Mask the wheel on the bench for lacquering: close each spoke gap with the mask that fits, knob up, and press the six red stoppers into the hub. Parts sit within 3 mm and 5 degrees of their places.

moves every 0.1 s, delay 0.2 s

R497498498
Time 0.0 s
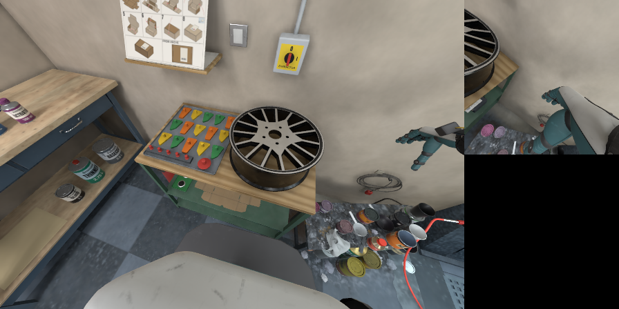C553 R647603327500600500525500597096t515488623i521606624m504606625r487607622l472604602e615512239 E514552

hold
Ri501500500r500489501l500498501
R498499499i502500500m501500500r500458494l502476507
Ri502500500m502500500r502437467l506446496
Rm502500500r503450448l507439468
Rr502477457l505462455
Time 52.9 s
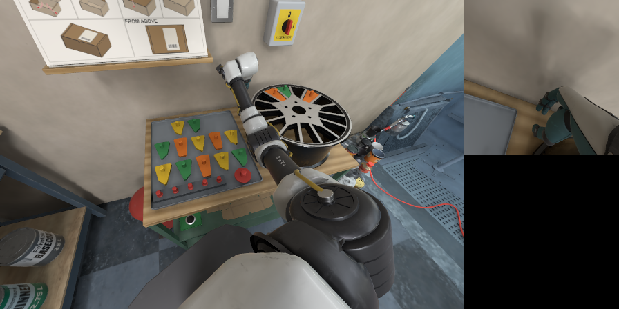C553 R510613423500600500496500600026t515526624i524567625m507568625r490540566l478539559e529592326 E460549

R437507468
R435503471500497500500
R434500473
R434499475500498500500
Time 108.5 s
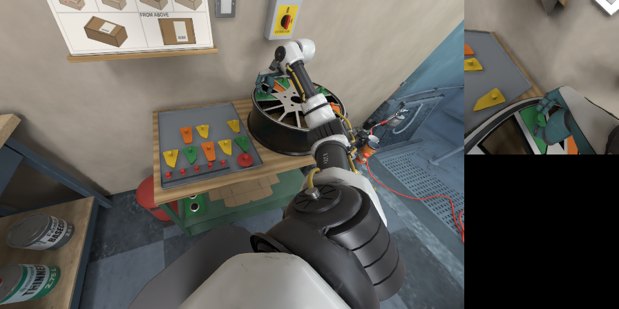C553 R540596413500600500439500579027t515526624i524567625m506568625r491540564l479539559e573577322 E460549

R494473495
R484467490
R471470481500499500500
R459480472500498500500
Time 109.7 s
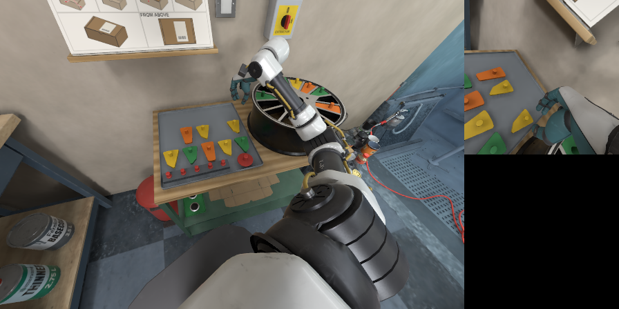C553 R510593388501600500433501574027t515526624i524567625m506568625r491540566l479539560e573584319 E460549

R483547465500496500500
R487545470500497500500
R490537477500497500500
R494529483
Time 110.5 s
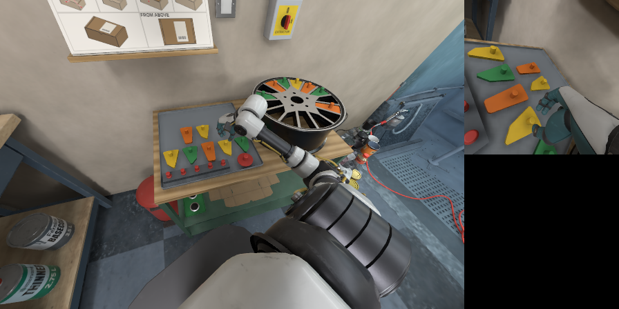C553 R499625366500600500427500568027t515526624i524567625m506568625r491540566l479539560e576603302 E460549

hold
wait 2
R499498500500499500500
hold
R499499500
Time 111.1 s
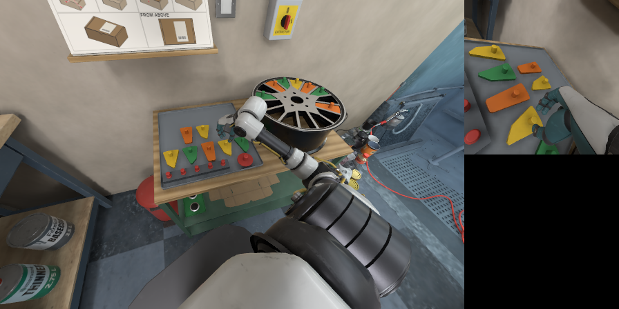C553 R499625366500600500427500568027t515526624i524567625m506568625r491540566l479539560e576603302 E460549

hold
hold
R499498499
R499500499t500505500i500495500m500495500
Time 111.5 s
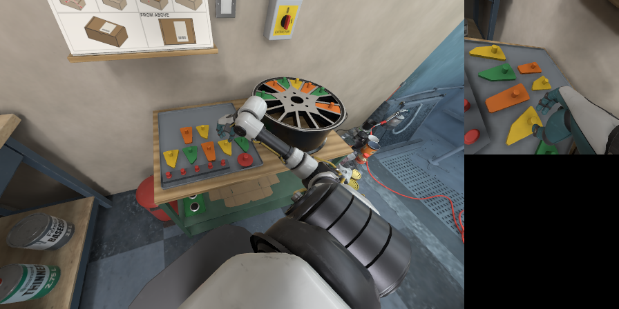C553 R499625367500600500426500568027t515526624i524567625m506568625r491540566l479539560e576603302 E460549

R499507498
R499515497i500495500m500495500
R499519497t500504500i500495500m500495500
R500516498i500495500m500495500
R500509499t500504500i500494500m500495500
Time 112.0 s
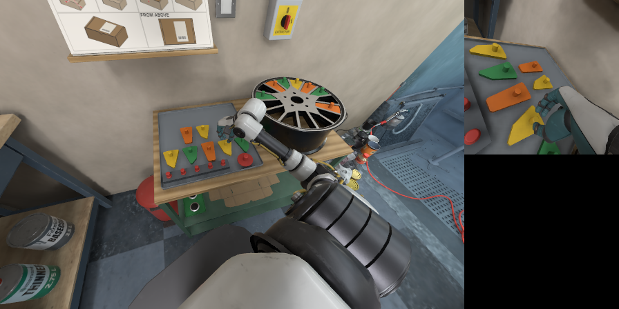C553 R499628366500600500426500568018t515530624i524563625m506563625r491540566l479539560e574605301 E460549

R500504499t500499500i500494500m501500500
Rt500502499i499498499m500499499
Rt500507498i499498498m500497498r499500498l500500499
Rt501510497m500496498r500500497l501500497
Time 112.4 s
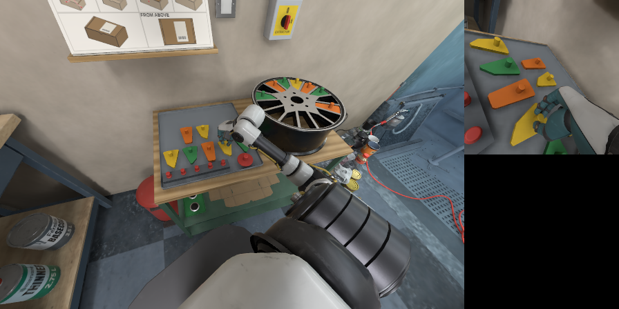C553 R499633366500600500426500568011t515532625i525557626m506559626r491540566l479539560e573608298 E460549

Rt501508498i499498499r500500497
Ri499497499r500500497l501501497
Rl501500498
Ri499496499
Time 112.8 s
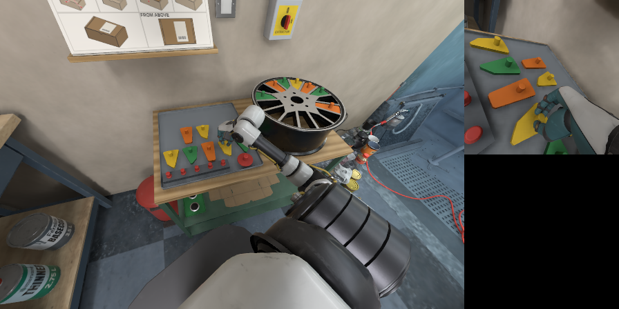C553 R499633366500600500426500568010t515534624i524558625m506559625r490540564l479539557e573608298 E460549

Rl501499499
Rl501499499
hold
Rt500507498
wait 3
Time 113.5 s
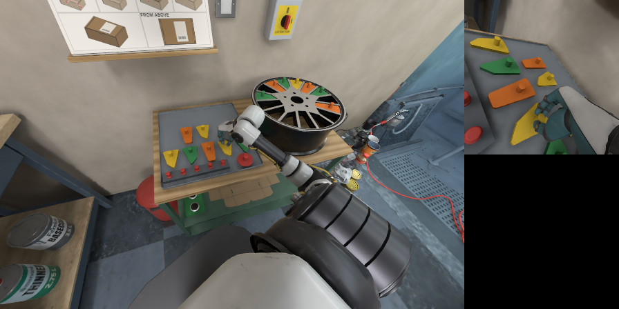C553 R499633366500600500426500568010t515534624i524557625m506559625r490540562l480538555e573608298 E460549

hold
R499488499
R499476499500501500500
R499461502500502500500
R500452504500504500500
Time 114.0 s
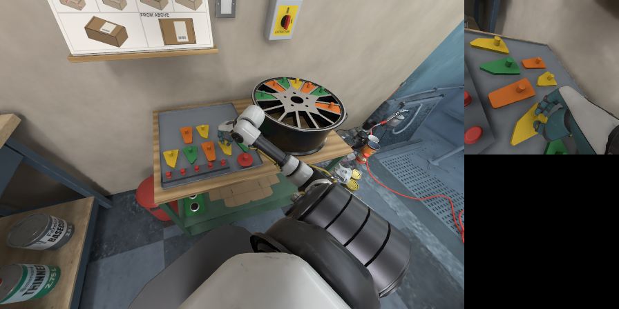C553 R499631366500600500427500568010t515534624i524557625m506559625r490540562l480538555e574606300 E460549

R503443510500508500500
R507438515500512500500
R512439521500515500500
R517443523500518500500
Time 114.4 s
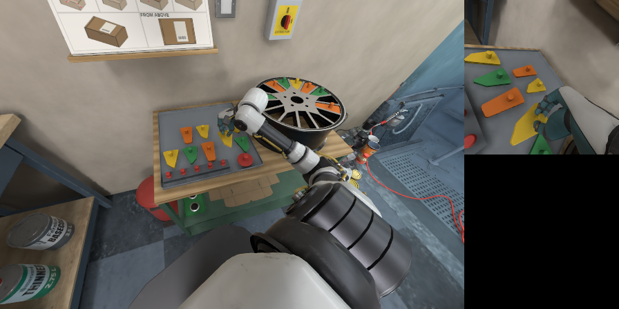C553 R499615368500600500430500572010t515534624i524557625m506559625r490540562l480538555e576598307 E460549

R523447526500521500500
R527452527500522499500
R532457528500523499500
R536462528500523500500
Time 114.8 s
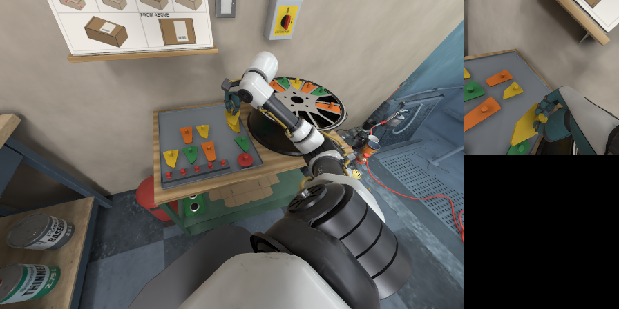C553 R507591379500600500452500588010t515534624i524557625m506559625r490540562l480538555e572587318 E460549

R541468527500524500500
R545472526500524499500
R547476525501524499500
R549480525501524499500
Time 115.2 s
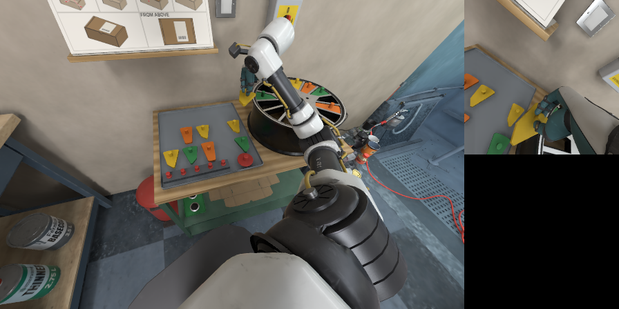C553 R520579389499600499478501598010t515534624i524557625m506559625r490540562l480538555e570582322 E460549

R551485524501523499500
R554488522500522499500
R557492521500522499500
R558495519501522500500
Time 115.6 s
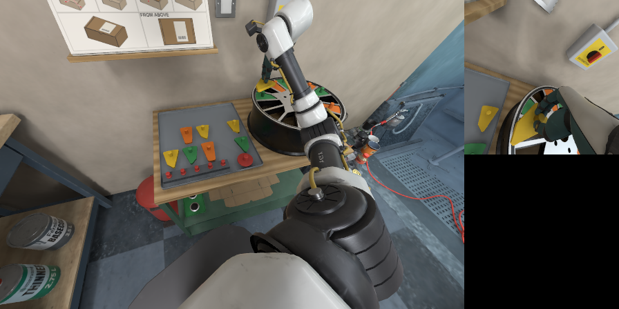C553 R541571400500600499514501599010t515534624i524557625m506559625r490540562l480538555e569576325 E460549

R559498517501521500500
R560501515501520499500
R560504513500519499500
R561507511500519499500
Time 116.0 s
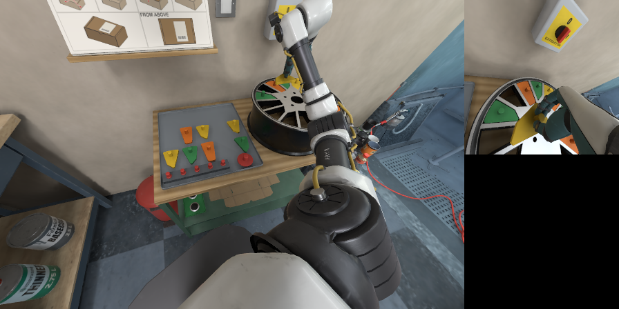C553 R561570407499600499539501592010t515534624i524557625m506559625r490540562l480538555e572572325 E460549

R562509509501518499500
R562512507501517499500
R561514504501515499500
R559517502500514499500
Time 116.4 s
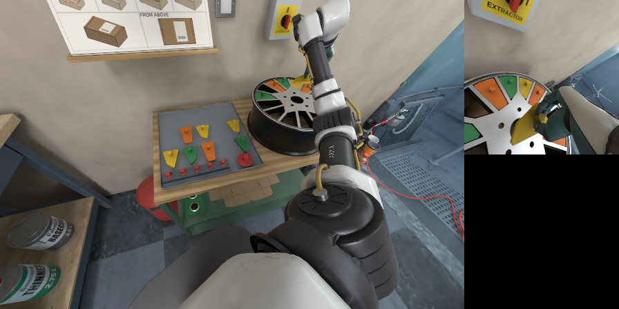C553 R588573413499600499563501578010t515534624i524557625m506559625r490540562l480538555e574567325 E460549

R559519499501513499500
R554521497501511499500
R544522495501508499500
R530523496500505499500
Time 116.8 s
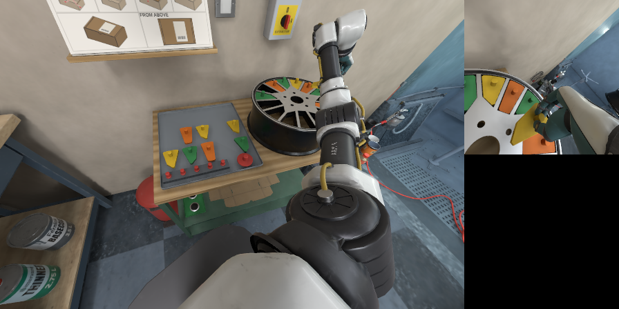C553 R608580414499600499575502566010t515534624i524557625m506559625r490540562l480538555e573565326 E460549

R515521496
R505517497
R500509497
hold
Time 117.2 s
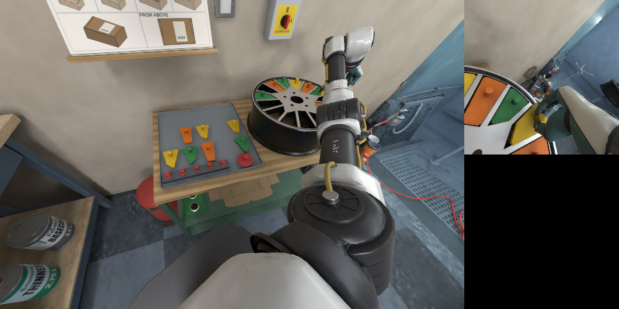C553 R622589414499600499580501559010t515534624i524557625m506559625r490540562l480538555e572563326 E460549

hold
hold
hold
R498500495
R497502494
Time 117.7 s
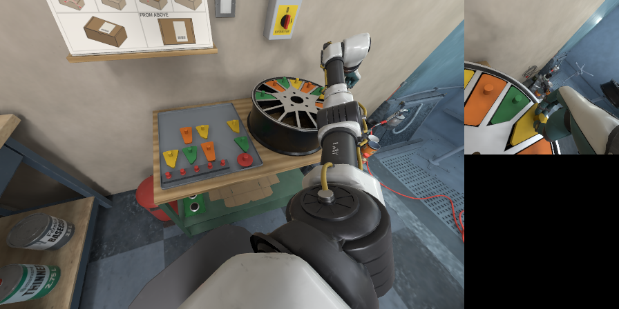C553 R622592414500600500580501560010t515534624i524557625m506559625r490540562l480538555e574564326 E460549

R497503494500501500500
R498503495
R498503496
R499503497
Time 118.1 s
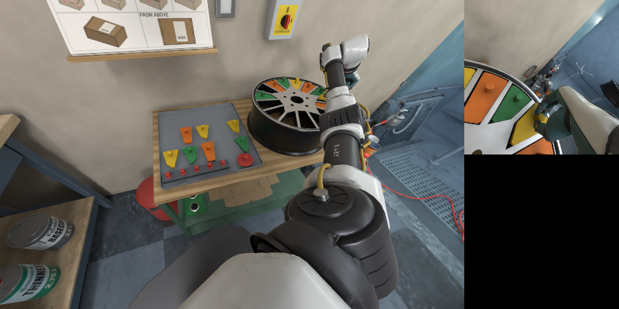C553 R622593413500600499581500559010t515534624i524557625m506559625r490540562l480538555e576566324 E460549

R499502496
R499502496
R499504496
R499505496
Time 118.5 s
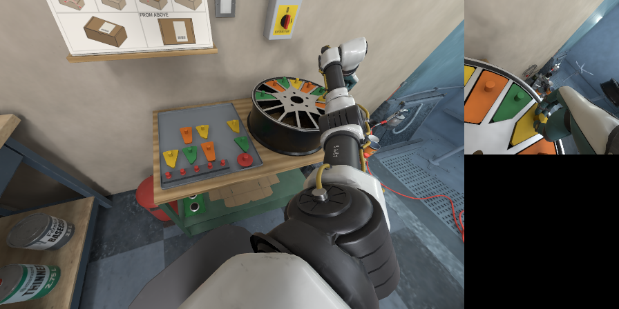C553 R622595413499600499581501559010t515534624i524557625m506559625r490540562l480538555e576566323 E460549

R499504496
hold
hold
hold
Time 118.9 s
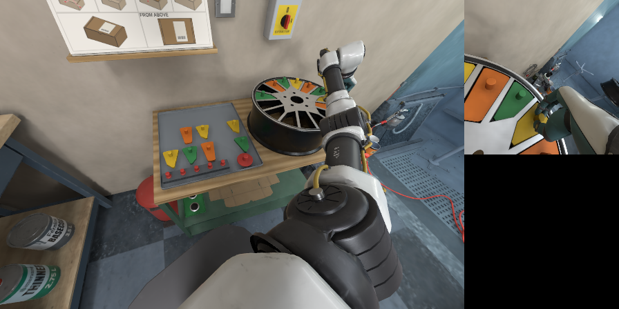C553 R622597413500600499581501559010t515534624i524557625m506559625r490540562l480538555e578567322 E460549

hold
Rt500505499i499497499m500497499l500500499
Rt500502500i500499500m500499500l500500499
Rt500499500i500501500m500501500l500500501
Rt500497500i500503500m500503500l500500501
Rt500495500i500505500m500505500
Rt500493500i500509500m500508500r500500502l500500502
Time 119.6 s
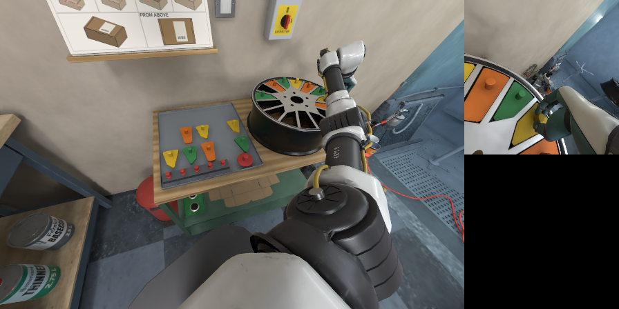C553 R622597413500600499581501559012t515532624i524558625m507560625r490540562l479538555e578567322 E460549

Rt500496500i500507500m500506500l500501503
Rr500500502
Rr500500502l500501502
Rr500500502
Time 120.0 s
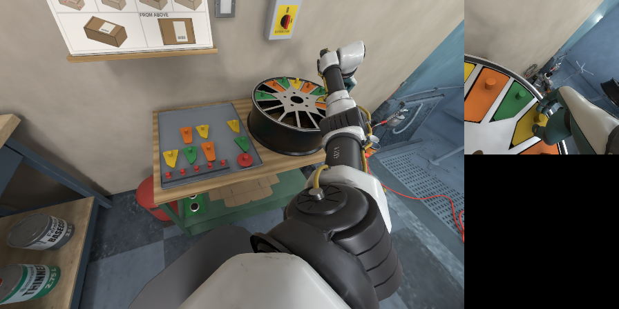C553 R622597413500600499581501559026t515526624i524567625m507568625r490540564l479539558e578567322 E460549

R499496497l500500501
R499489497
R497480497
R491469498501498500500
R481462500501495500500
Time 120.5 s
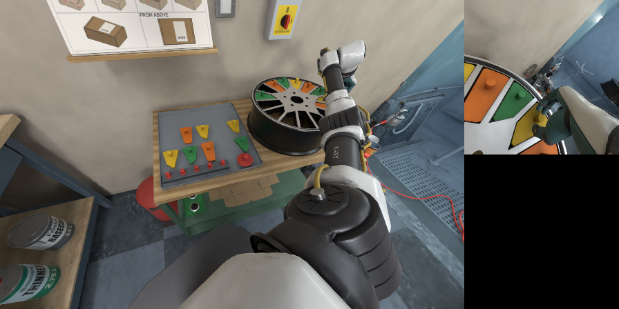C553 R622596413499600499581501559026t515526624i524567625m507568625r490540566l478539559e576567323 E460549

R466460501500490499500
R453462502500486500500
R445468500500483500500
R442474498500482500500
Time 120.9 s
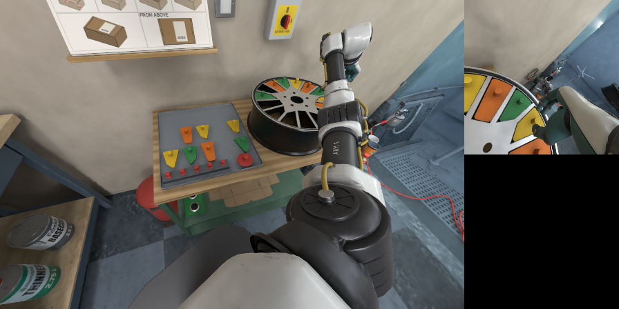C553 R615583414500600500577500564026t515526624i524567625m507568625r490540566l478539559e573564326 E460549

R440481495500480500500
R439486494500480501500
R437490492500480501500
R436494490500481501500
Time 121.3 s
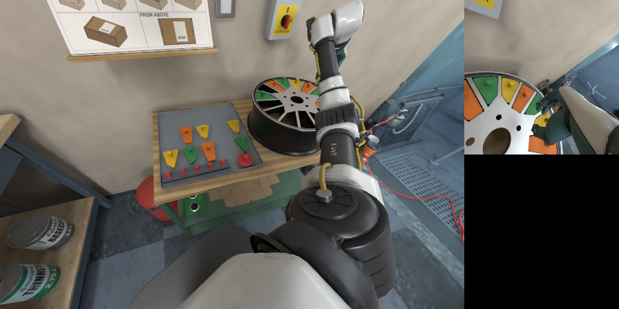C553 R591572415501600500557500582026t515526624i524567625m507568625r490540566l478539559e574567325 E460549

R435498488500481501500
R435502487499481501500
R435506486499482501500
R435510485500484501500
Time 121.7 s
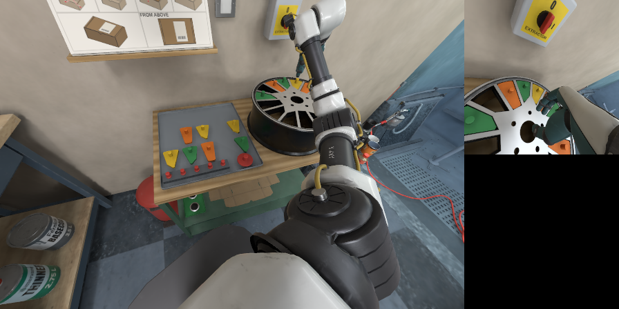C553 R569570412501600501537499593026t515526624i524567625m507568625r490540566l478539559e573570324 E460549

R436515483500486500500
R438519482500488500500
R440523482499491501500
R442527481500495501500
